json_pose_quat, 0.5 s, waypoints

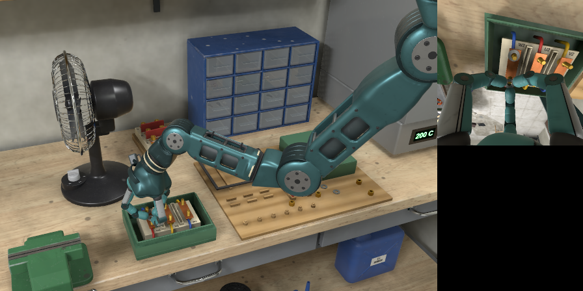R 557 189 71, 0 0 -100, -81 -59 0, 14, tips 0 -16 136, 12 7 137, -14 8 136. Base. Camera -69 836 833, 48 -70 -53, -82 -57 2
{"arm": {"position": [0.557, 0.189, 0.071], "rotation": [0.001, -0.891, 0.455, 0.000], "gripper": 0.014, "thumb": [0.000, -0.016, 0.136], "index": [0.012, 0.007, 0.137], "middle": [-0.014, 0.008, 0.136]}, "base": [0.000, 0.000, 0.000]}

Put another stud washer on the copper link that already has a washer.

{"arm": {"position": [0.557, 0.189, 0.064], "gripper": 0.000, "thumb": [0.000, -0.013, 0.134], "index": [0.007, 0.004, 0.133], "middle": [-0.008, 0.004, 0.132]}}
